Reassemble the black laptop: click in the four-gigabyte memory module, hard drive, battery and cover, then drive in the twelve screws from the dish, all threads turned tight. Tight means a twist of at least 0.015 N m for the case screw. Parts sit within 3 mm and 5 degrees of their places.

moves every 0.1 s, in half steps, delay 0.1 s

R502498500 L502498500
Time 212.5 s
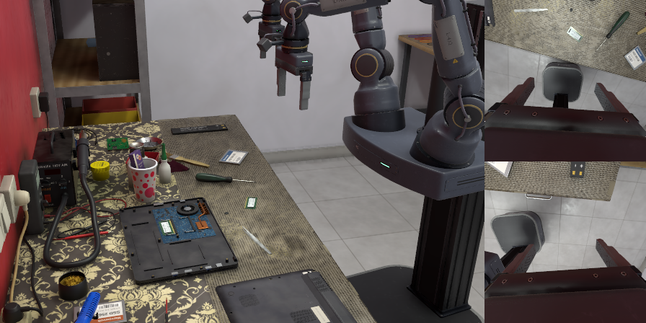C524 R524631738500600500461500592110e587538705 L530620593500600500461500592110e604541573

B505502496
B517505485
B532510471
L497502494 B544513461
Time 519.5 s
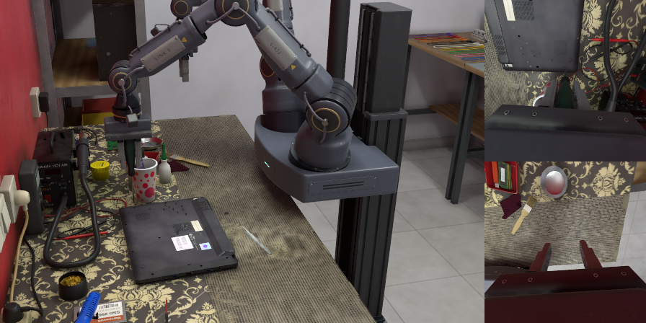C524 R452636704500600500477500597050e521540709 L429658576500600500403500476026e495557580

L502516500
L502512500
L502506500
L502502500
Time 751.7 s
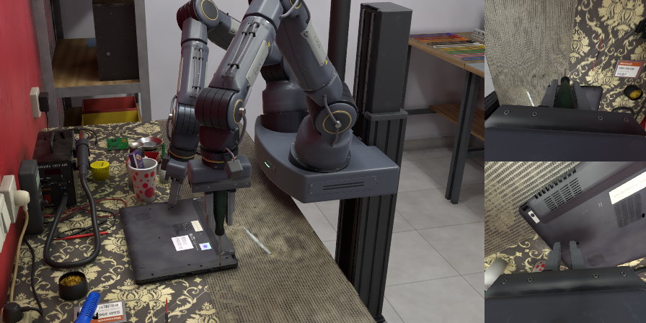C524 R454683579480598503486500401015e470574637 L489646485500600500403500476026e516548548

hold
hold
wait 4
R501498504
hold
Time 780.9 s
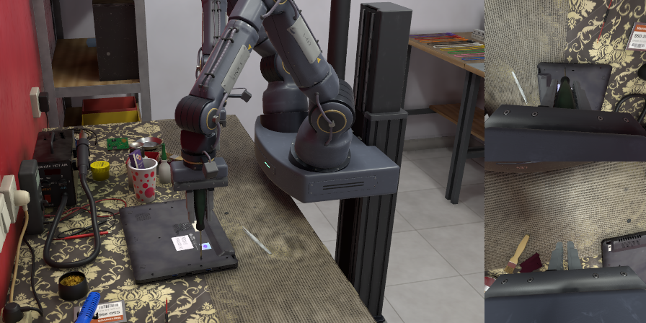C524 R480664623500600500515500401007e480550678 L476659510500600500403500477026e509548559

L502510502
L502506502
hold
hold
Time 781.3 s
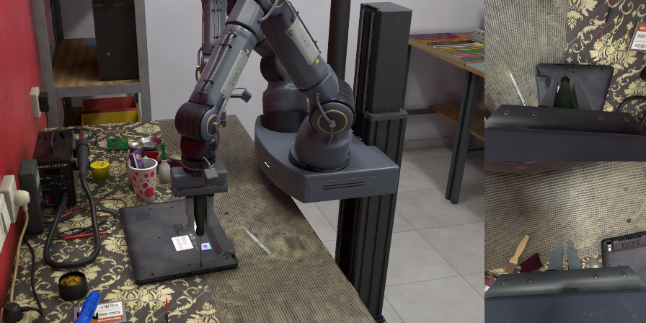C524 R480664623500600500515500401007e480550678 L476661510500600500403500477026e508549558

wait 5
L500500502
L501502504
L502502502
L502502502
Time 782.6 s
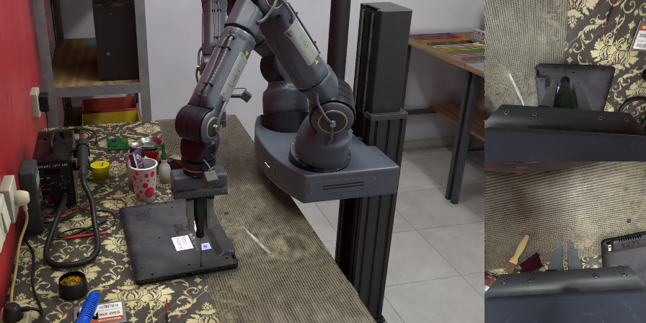C524 R480664623500600500515500401007e480550678 L476663510500600500403500477026e507550558

L502498502
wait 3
L502500502
hold
hold
L500480500
L500462500
L502468502
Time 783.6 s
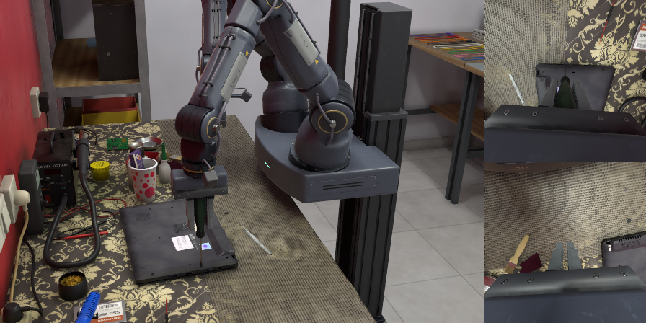C524 R480664622500600500515500401007e480550678 L476660510500600500403500477026e509548559

hold
hold
hold
hold
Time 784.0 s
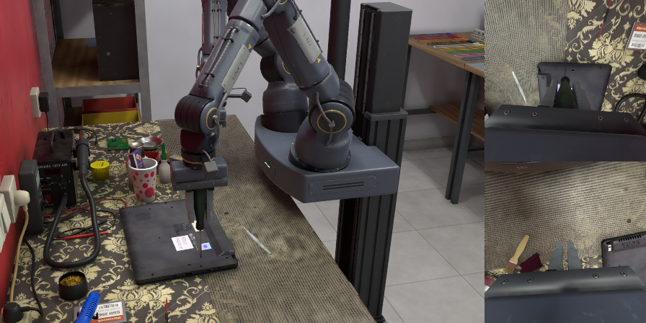C524 R480664623500600500515500401007e480550678 L476658510500600500403500477026e510547559

R501512467500488500505 L500482502
R499524431500478500500 L502466500
R497532409500472500500 L508454487
R496534403500470500500 L516446473
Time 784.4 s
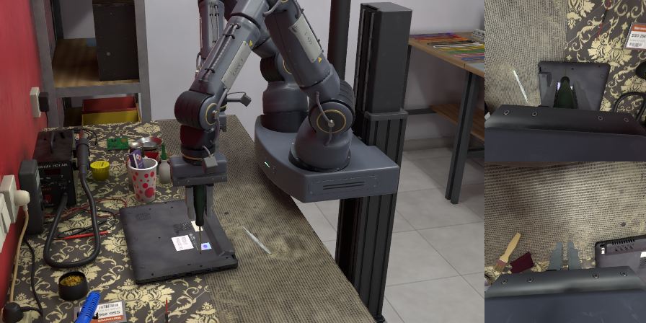C524 R480667615500600500523500403007e476553671 L476655510500600500403500477026e512546560

R496534401500468500505 L527456453
R492534402498468500497 L536474433
R474534407498474500500 L542490422
R452532421498480502500 L540496424
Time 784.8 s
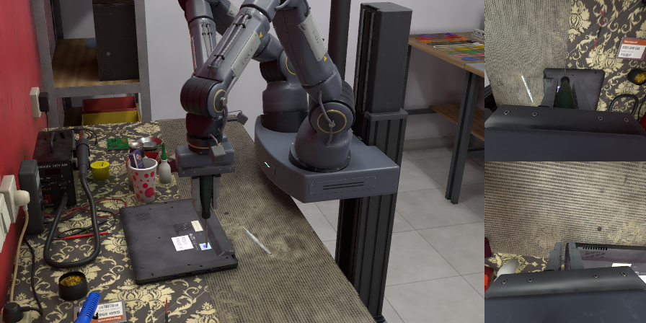C524 R478675592500600500547500412012e467569649 L482646498500600500403500477026e517545554

R429530441498488500500 L534498438
R417526461 L527498455
R419520475 L514498477
R436514480
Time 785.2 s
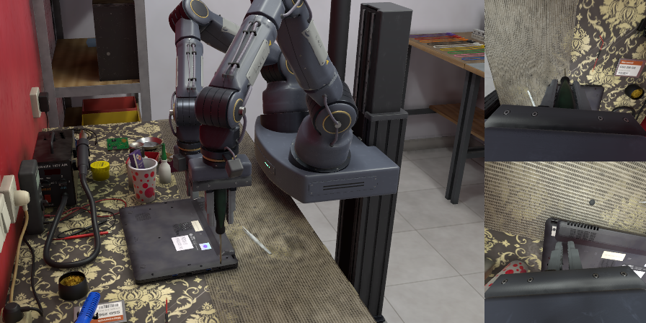C524 R462682579501600500553500416009e462580644 L489646485500600500403500477026e516548548

R464508490
R488502498500500502500
hold
hold
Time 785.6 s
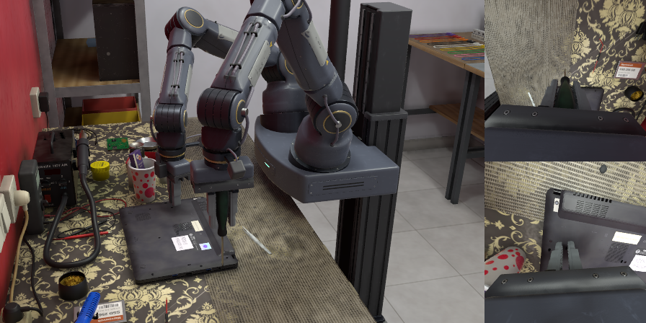C524 R455684577500600500553500416009e461583643 L489646485500600500403500477026e516548548

hold
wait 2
R501496504
hold
hold
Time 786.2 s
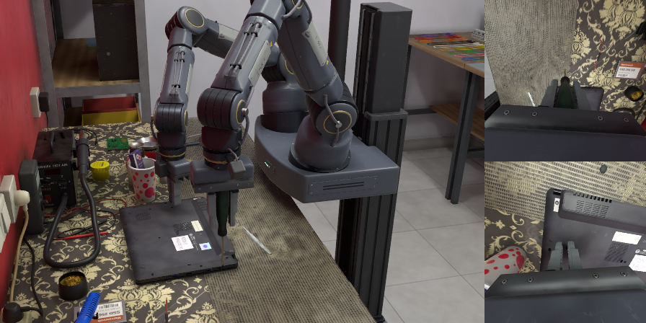C524 R455683578500600500553500415009e461583644 L489646485500600500403500477026e516548548

hold
R493498497
R487498492500498500500
R486500490
R486500490
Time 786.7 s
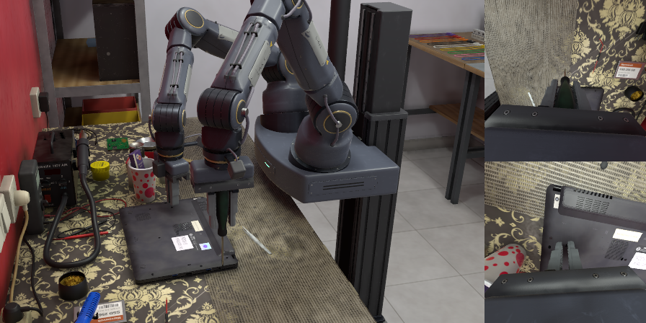C524 R453683576500600500554500416009e461584643 L489646485500600500403500477026e516548548

R493502495
R498506500498498500500
R500510502
R500510502
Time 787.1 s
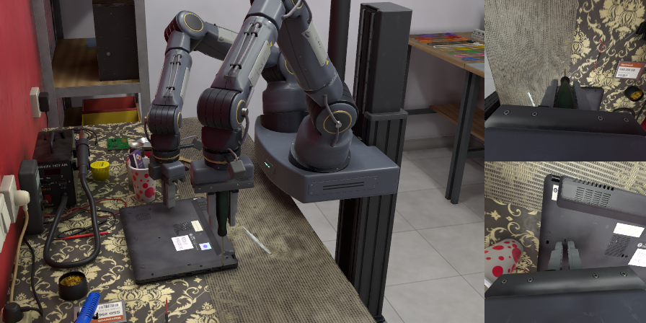C524 R452685575500600500555500416009e460586642 L489646485500600500403500477026e516548548

R502508502
R502504502
R502502502
R500502502
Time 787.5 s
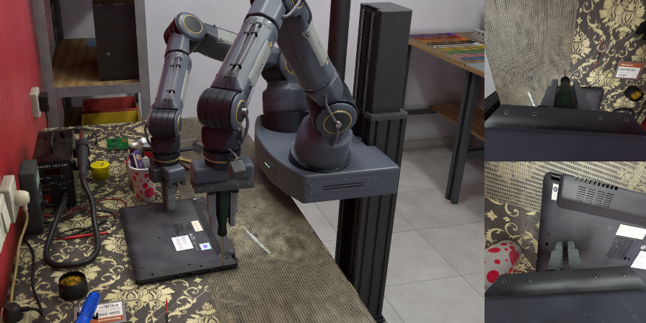C524 R452686575500600500555500416009e460587642 L489646485500600500403500477026e516548548

hold
hold
R500498502
R500496502
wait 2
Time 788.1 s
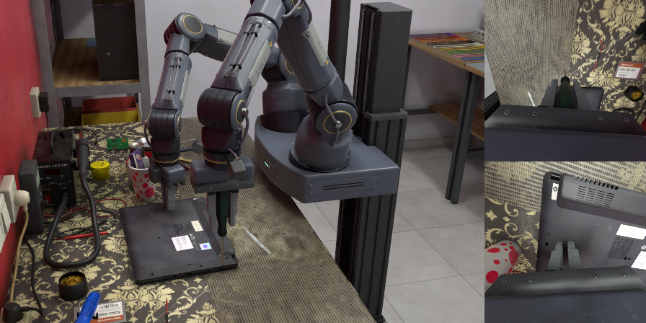C524 R451686575500600500555500416009e460587642 L489646485500600500403500477026e516548548

hold
R502498502500500500491
hold
hold
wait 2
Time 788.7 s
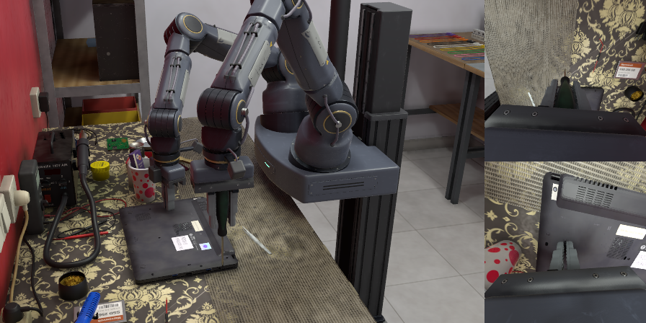C524 R452686575500600500555500416003e460587642 L489646485500600500403500477026e516548548

hold
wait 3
R500486502500500500509
R501474504
R502478502
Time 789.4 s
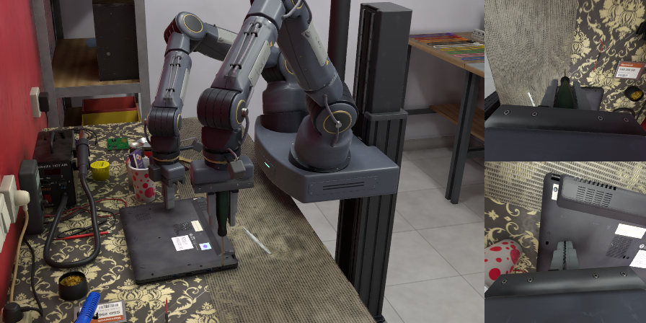C524 R452684575500600500555500416002e460585642 L489646485500600500403500477026e516548548

hold
R502498502
R500498502500500500509
R500498502500500500509
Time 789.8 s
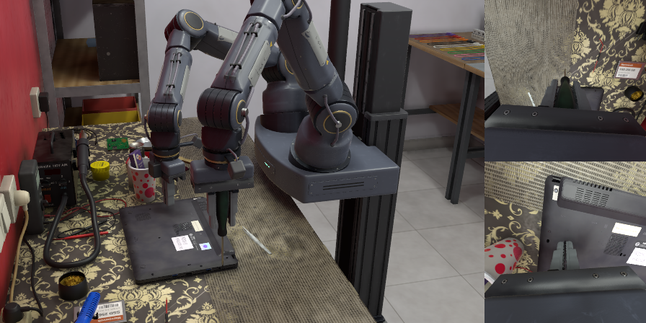C524 R452683575500600500555500416003e461585642 L489646485500600500403500477026e516548548

hold
R502500502500500500509
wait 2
R493476485494506515500
R486458466489510530500
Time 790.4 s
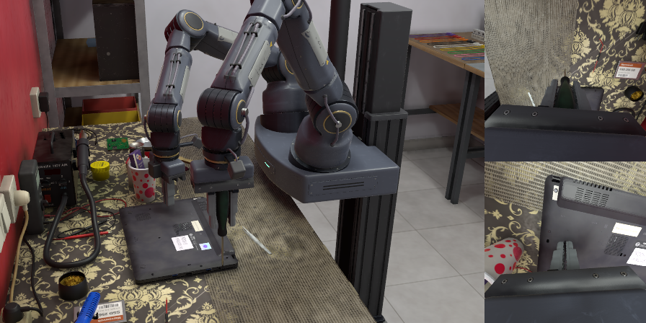C524 R451683575499600500554500416003e462583642 L489646485500600500403500477026e516548548

R485468456483516545500
R483492456477520559500e569454440
R483500458474522563500e588464421
R485498458474522565500e604482404
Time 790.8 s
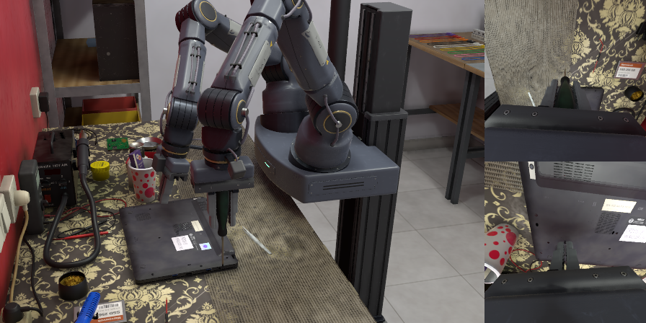C524 R448678565463592489542506409003e476573630 L489646485500600500403500477026e516548548

R485496460476522565500e607508399
R488496462476522565500e601538400
R488496462474522565500
R490500465476520561500
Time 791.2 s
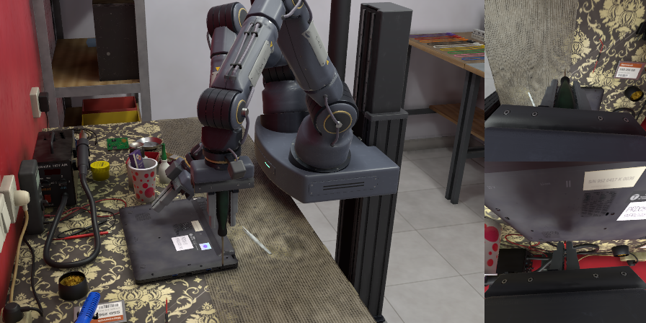C524 R444677556424563485523505403003e497579609 L489646485500600500403500477026e516548548

R494518479485512541500
R499534492493504517500
R500530500
R501518504
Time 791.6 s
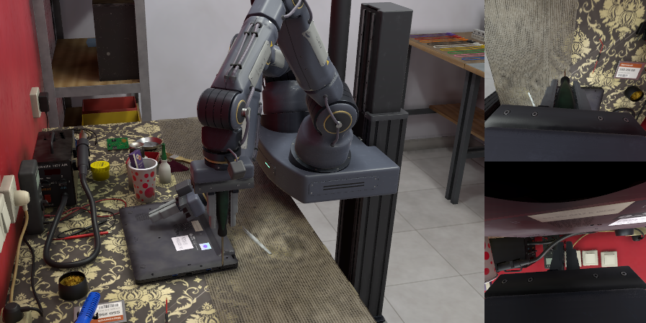C524 R443682552410541486516500401003e504592600 L489646485500600500403500477026e516548548

R501506504
hold
hold
R502498502500500500510
R502498502500500500505
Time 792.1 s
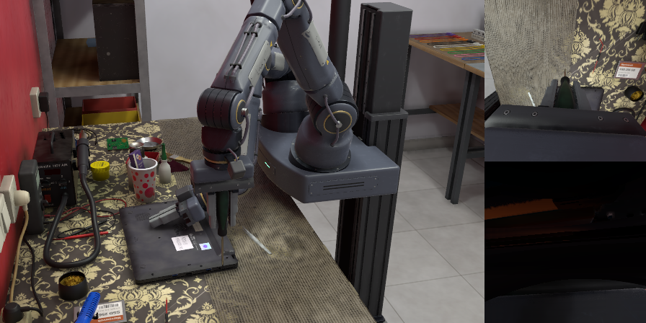C524 R443684552410541486516500401003e504593600 L489646485500600500403500477026e516548548

hold
hold
hold
hold
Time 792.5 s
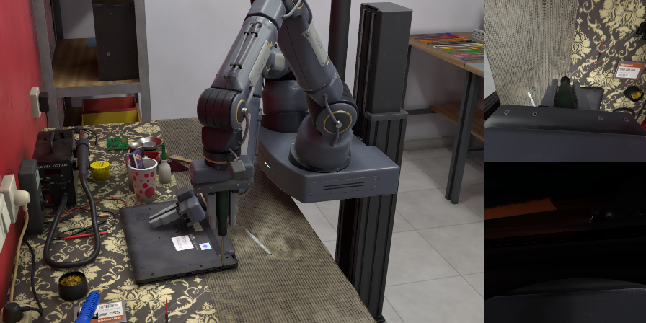C524 R443684552410541486516500401007e504593600 L489646485500600500403500477026e516548548

hold
hold
R500482502
R500466502500500498500
R504454501502502486500
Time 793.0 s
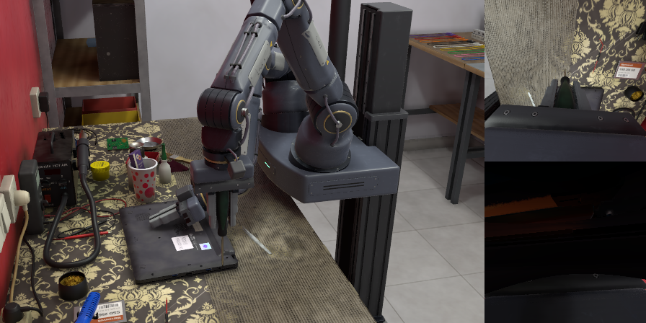C524 R443682552410541486516500401007e504590601 L489646485500600500403500477026e516548548

R507458503505502469500
R509478505508500450500
R511500506512500435500
R515506504512500427500
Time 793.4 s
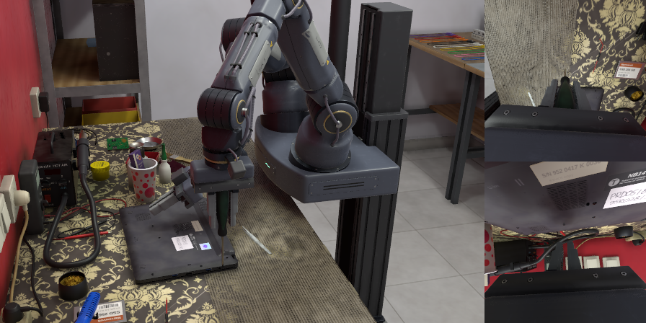C524 R445676552425565489515501401007e492578612 L489646485500600500403500477026e516548548

R516506501510500427500e395520566
R519504503510500427500
R519504505510500427500
R519502505510498436500
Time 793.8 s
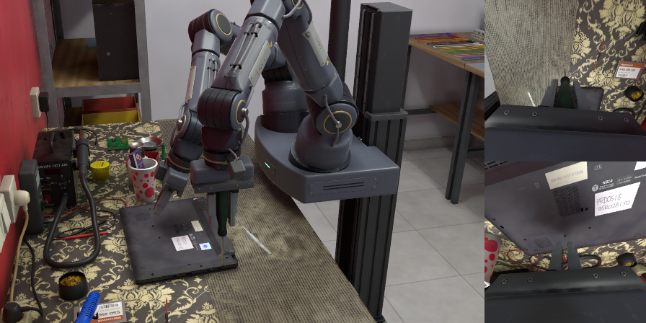C524 R448677552469595496515500401007e473585624 L489646485500600500403500477026e516548548

R517500505508498448500
R511498504503498471500
R505498503500500490500
R502498502
